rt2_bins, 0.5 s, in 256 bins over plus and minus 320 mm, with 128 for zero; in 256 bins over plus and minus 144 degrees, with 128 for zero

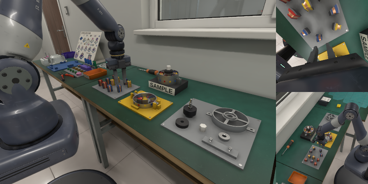R 429 154 74, 0 -1 -100, 100 -2 0, 30. Base. Camera 174 -464 343, 44 78 -45, 85 -52 -6

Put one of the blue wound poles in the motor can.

0 128 138 126 128 128 124 186 128 128 128
